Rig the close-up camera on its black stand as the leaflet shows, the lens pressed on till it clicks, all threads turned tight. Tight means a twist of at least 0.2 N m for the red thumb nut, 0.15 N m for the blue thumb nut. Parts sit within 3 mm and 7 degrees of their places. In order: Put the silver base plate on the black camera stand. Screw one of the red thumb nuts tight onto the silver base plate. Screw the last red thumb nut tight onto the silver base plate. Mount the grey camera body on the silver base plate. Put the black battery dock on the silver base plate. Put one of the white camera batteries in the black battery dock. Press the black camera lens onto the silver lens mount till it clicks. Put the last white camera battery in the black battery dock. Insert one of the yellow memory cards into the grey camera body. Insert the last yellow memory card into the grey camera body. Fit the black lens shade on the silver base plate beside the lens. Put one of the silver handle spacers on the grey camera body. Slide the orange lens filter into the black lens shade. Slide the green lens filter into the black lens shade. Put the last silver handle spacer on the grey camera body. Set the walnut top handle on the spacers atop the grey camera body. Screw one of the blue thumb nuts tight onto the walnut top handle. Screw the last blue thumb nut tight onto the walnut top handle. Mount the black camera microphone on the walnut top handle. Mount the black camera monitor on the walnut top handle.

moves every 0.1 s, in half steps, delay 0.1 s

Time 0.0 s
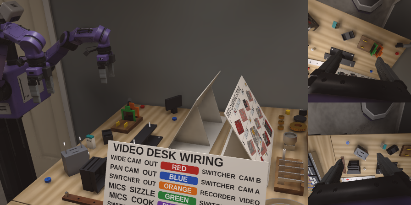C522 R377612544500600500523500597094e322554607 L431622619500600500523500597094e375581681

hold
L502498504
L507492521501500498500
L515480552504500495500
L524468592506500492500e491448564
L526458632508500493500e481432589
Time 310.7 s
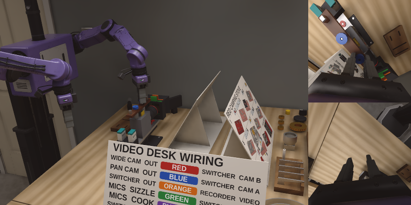C522 R402635526500600499462500593039e323556518 L472641585500600500479500598026e437568660

L500502500500600500500
hold
hold
L500500500500504500500
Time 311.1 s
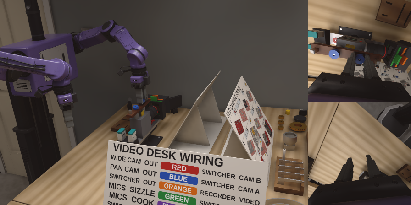C522 R402635526500600499462500593039e323556518 L472641586500600500542500591026e437569660

hold
hold
hold
L500500500500450500510
L500500500500402500500
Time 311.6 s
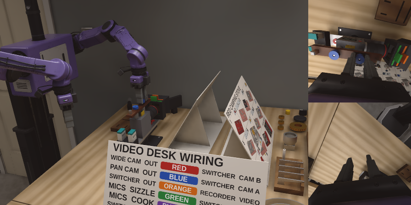C522 R402635526500600499462500593039e323556518 L472641586500600500543500590026e437569660

L500500500500360500500e496492492
L500500500500350500500
L500498500500346500500
L500500500500346500500
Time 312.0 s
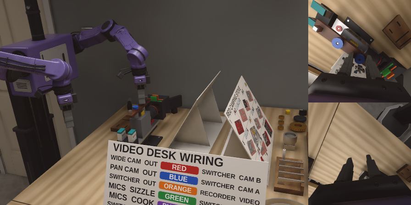C522 R402635526500600499462500593039e323556518 L472641585500600500480500598036e437568660

L500500500500346500500
L500500500500346500500
L500500500500346500500e492490497
L500500500500346500500
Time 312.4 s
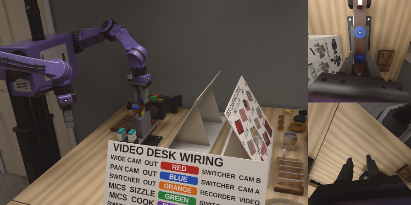C522 R402635526500600499462500593039e323556518 L472641585500600500407500536036e436567659

L500498500500346500500
L500498500500346500500
L500500500500346500500
L499500502500346500500
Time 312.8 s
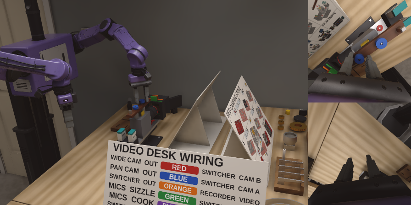C522 R402635526500600499462500593039e323556518 L472640585500600500413500451036e435566658

L499500502500346500500e493490492
L499500502500346500500
L500500500500346500500
L500500500500346500500
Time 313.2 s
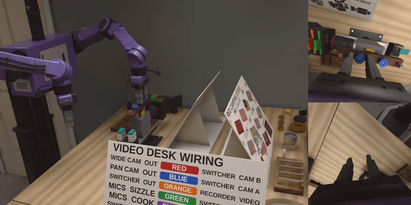C522 R402635526500600499462500593039e323556518 L472641585500600500483500401036e434564658

L502500501502346501500e486490489
L502498501502346501500
L500498500500346500500
L500498500500346500500
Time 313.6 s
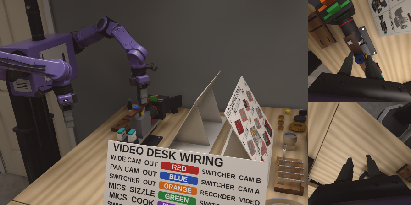C522 R403635526500600499462500593039e323556518 L472641586500600500566500425036e432563656

L499500502500346500500
L500500500500346500500
L500500500500346500500
L500500500500354500500e484490485
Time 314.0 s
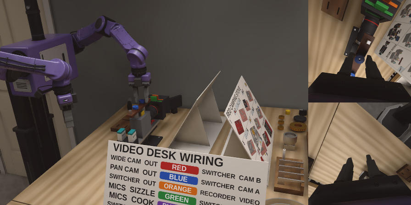C522 R402635526500600499462500593039e323556518 L472641585500600500600500503036e430561655

L500500500500396500500
L499500502500444500500
hold
hold
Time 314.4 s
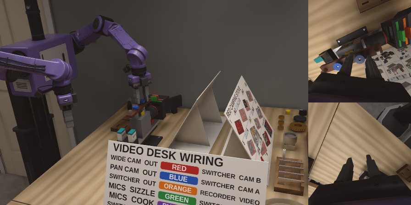C522 R402635526500600499462500593039e323556518 L472641585500600500582500557036e429560653

hold
hold
L500500500500550500464
L500500500500598500500
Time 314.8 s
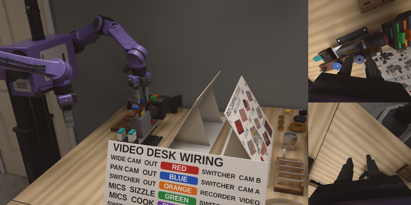C522 R402635526500600499462500593039e323556518 L472641586500600500582500557036e429560653

L500500500500638500500
L500500500500650500500
L500500500500654500500
L500502500500656500500
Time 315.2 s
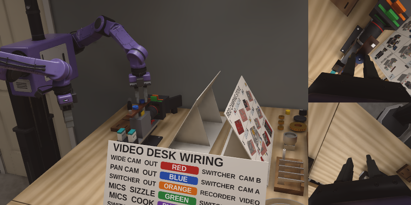C522 R402635526500600499462500593039e323556518 L472641586500600500600500497026e431562655

L500502500500656500500e509510502
L498502499500654500500
L498502499500654500500
L498502499500654500500
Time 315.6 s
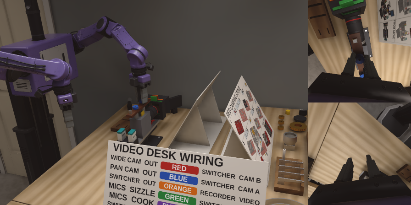C522 R402635526500600499462500593039e323556518 L472641586500600500551500414026e433564657

L498502499500654500500
L500502500500654500500
L500502500500654500500
L500502500500654500500
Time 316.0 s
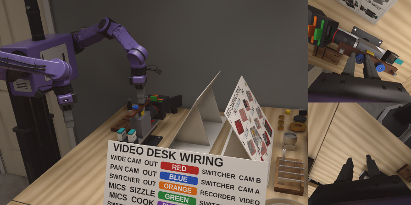C522 R402635526500600499462500593039e323556518 L472641585500600500466500406026e435565658

L500502500500654500500e503504502
L500502500500654500500
L500502500500656500500
L500502500500656500500
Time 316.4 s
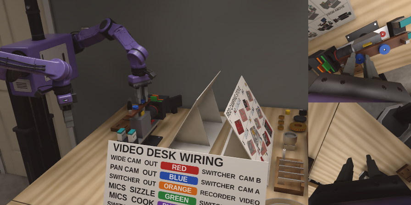C522 R402635526500600499462500593039e323556518 L472641585500600500406500467026e435566658

L500502500500654500500
L500502500500654500500
L500502500500654500500
L500502500500654500500
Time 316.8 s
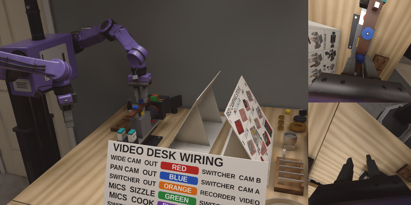C522 R402635526500600499462500593039e323556518 L472641585500600500415500553026e437568659

L500502500500654500500
L500502500500654500500e500502503
L500502500500656500500
L500502500500646500500
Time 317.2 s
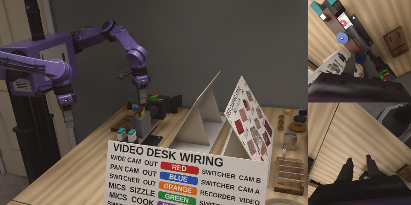C522 R402635526500600499462500593039e323556518 L472641586500600500487500599026e437568660

R500500500 L500502500500606500500
hold
L500502500500520500500
hold
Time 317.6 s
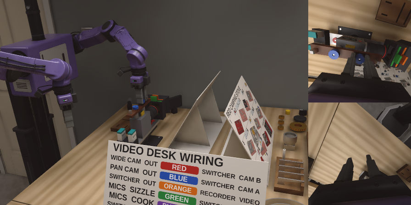C522 R402635526500600499462500593039e323556518 L472641586500600500543500590026e437569660

hold
hold
L500502500500450500510
L500500500500400500500
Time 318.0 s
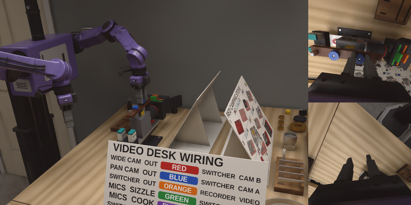C522 R402635526500600499462500593039e323556518 L472641586500600500544500590027e437569660

L500500500500360500500
L500498500500348500500e494492498
L500498500500346500500
L500498500498346499500
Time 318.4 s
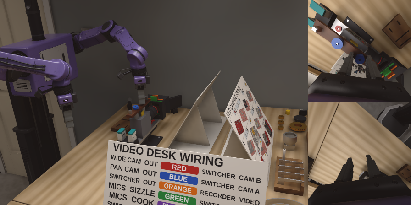C522 R402636526500600499462500593039e323556518 L472641585500600501481499598036e437569660

L500500500498346499500
L500500500498346499500e495490496
L500500500500346500500
L500500500500346500500
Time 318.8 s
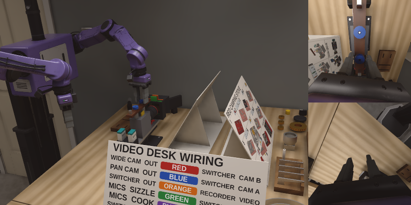C522 R402636526500600499462500593039e323556518 L472641585500600500407500537036e436567659

L500498500500346500500
L500500500500346500500
L500500500500346500500
L500500500500346500500e489488494
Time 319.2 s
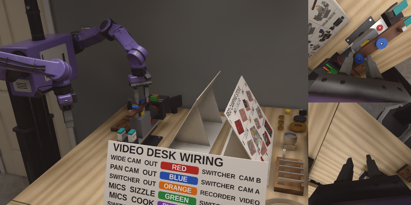C522 R402636526500600499462500593039e323556518 L472641585500600500413500451036e435567658

L500500500500346500500
L499500502500346500500
L499498502501346498500
L500498500501346498500
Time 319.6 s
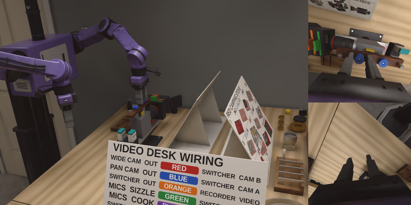C522 R402636526500600499462500593039e323556518 L472641585500600500472500404036e434565657

L500500500500344500500
L500500500500346500500
L499500502500346500500e489488491
L500500503500346500500
